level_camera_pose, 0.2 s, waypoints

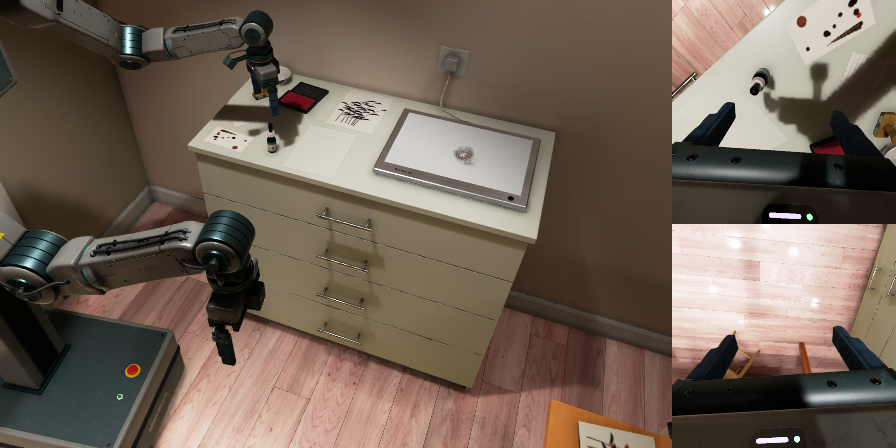R -143 781 524, 0 100 0, 19 0 98, 110. L -178 862 1320, 3 100 1, -47 1 88, 110. Camera 1865, 1 71 70, 100 -2 0
R464695381500600500519500598110 L456716580503600501453501588110

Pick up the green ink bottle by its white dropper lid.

L457718573501600500450500587110
